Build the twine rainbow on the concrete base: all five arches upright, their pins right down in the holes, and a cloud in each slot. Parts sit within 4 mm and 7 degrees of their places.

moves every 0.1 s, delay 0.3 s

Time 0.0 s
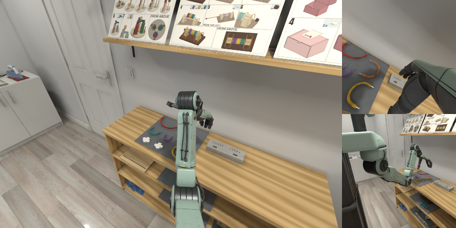C535 R530629396500600500566500575115t519487648i527625649m505626650r484626645e510638315 E541535

hold
B500500501
B500500505
B500500510
B500500516
B500500521
R499500500 B500500525
B500500529
B500500534
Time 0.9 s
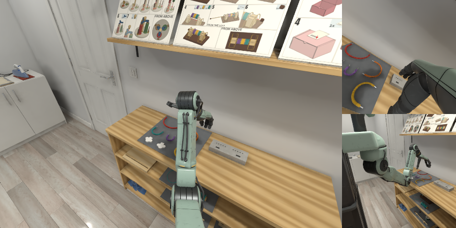C535 R530629396500600500566500575115t519487648i527625649m505626650r484626645e510638315 E541535

B500500538
R499500500 B500500542
B500500546
B500500550
B500500553
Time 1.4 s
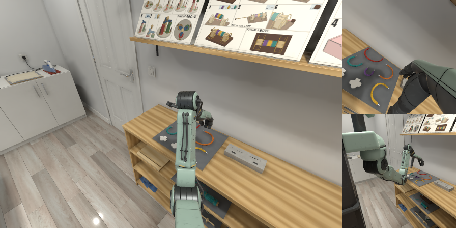C535 R529629396500600500566500575115t519487648i527625649m505626650r484626645e510638315 E541535

B500500556
B500500559
B500500561
R499499500 B500500563
B500500565
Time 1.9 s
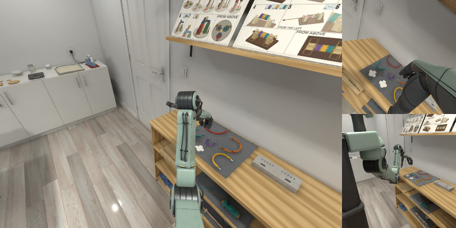C535 R529629396500600500566500575115t519487648i527625649m505626650r484626645e510638315 E541535

B500500567
B500500568
B500500569
B500500570
B500500570
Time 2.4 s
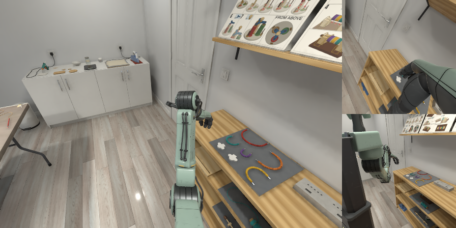C535 R529629396500600500566500575115t519487648i527625649m505626650r484626645e510638315 E541535

B500500569
B500500568
B500500567
B500500566
B500500564
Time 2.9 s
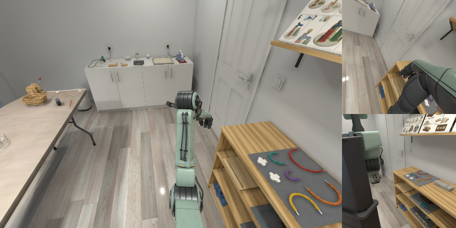C535 R529629396500600500566500575115t519487648i527625649m505626650r484626645e510638315 E541535

B500500563
B500500560
B500500557
B500500554
B500500551
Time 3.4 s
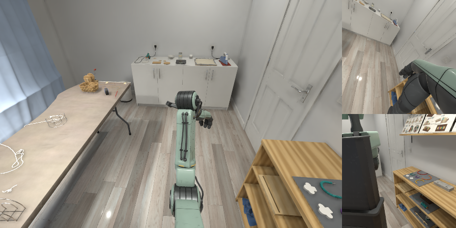C535 R529629396500600500566500575115t519487648i527625649m505626650r484626645e510638315 E541535

R501500500 B500500548
B500500544
B500500540
B500500535
R501500499 B500500531
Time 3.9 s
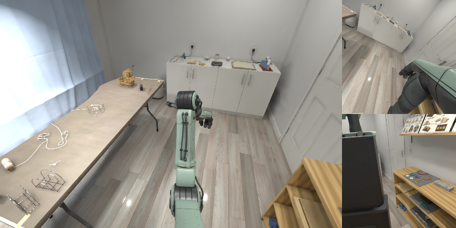C535 R529629396500600500566500575115t519487648i527625649m505626650r484626645e510638315 E541535

B500500527
B500500522
B500500517
R501500500 B500500512
B500500507
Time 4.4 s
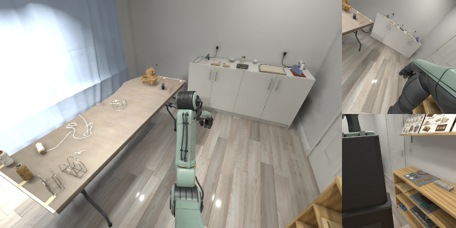C535 R530629396500600500566500575115t519487648i527625649m505626650r484626645e510638315 E541535

hold
B505500495
B513500485
B521500475
R504502502 B529499466
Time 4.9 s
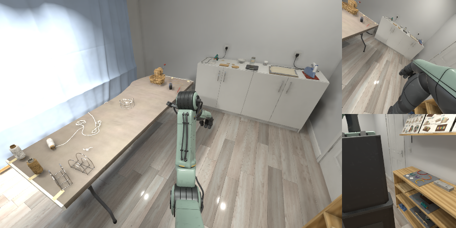C535 R530629396500600500566500575115t519487648i527625649m505626650r484626645e510638315 E541535

B536499457
R503500500 B542498452
B547498446
B551497442
B553497438
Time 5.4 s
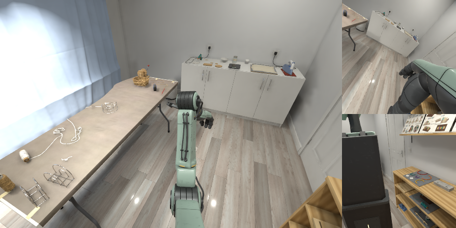C535 R530629396500600500566499575115t519487648i527625649m505626650r484626645e511638315 E541535

B555497438
B555497438
B553497439
B550497442
B547497447
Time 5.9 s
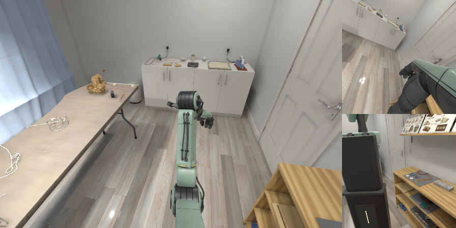C535 R530629396500600500566500575115t519487648i527625649m505626650r484626645e511638315 E541535

B541498454
B535498462
B528499469
R498499498 B520499478
B512499487
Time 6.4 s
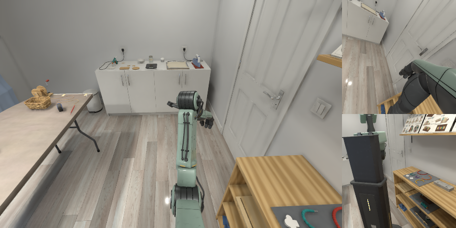C535 R530629396500600500566500575115t519487648i527625649m505626650r484626645e510638315 E541535

R497499499
hold
hold
hold
hold
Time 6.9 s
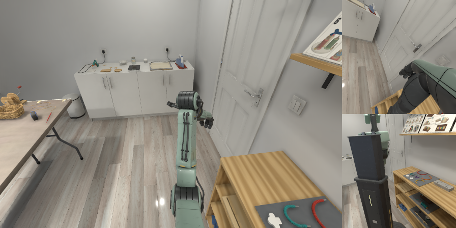C535 R530629396500600500566500575115t519487648i527625649m505626650r484626645e510638315 E541535

B500500500 E497501
E482503
E455508
E424514
E394520
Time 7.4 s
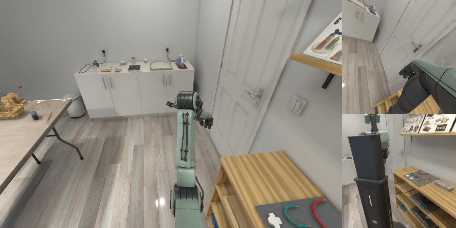C535 R529629396500600500566500575115t519487648i527625649m505626650r484626645e510638315 E541535

E370524
E354527
E347528
E350527
E362525
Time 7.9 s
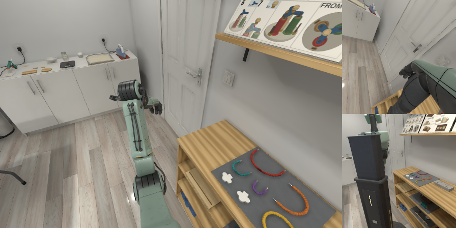C540 R456627394500600500529500596115t519487648i527625649m505626650r484626645e472636313 E516539

E383521
E412516
E446510
hold
hold
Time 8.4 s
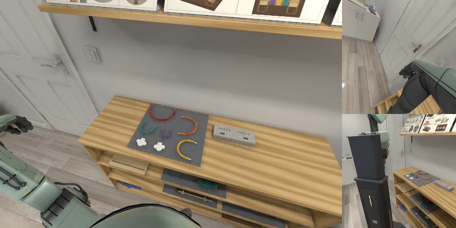C548 R350624317500600500452500588115t519487648i527625649m505626650r484626645e419633271 E471547

hold
hold
hold
hold
hold
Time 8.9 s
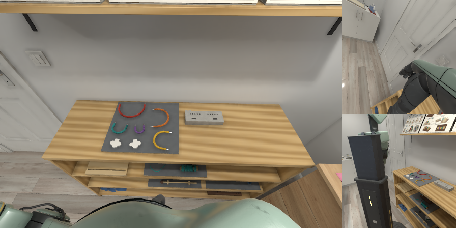C550 R336623288500600500437500577115t519487648i527625649m505626650r484626645e412632256 E460549

R500496500e500496500
R500488500e500488500
R500480500e500481500
R500476500e499477500
R501476500e499477500
R500479500e500479500
R500485500e502483500
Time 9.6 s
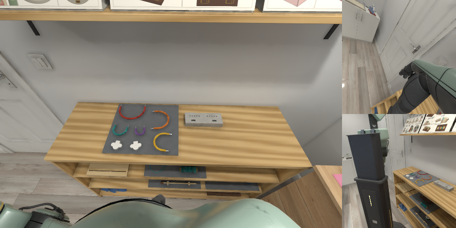C550 R336623288500600500437500577115t519487648i527625649m505626650r484626645e412633256 E460549

R500493500
hold
hold
hold
hold
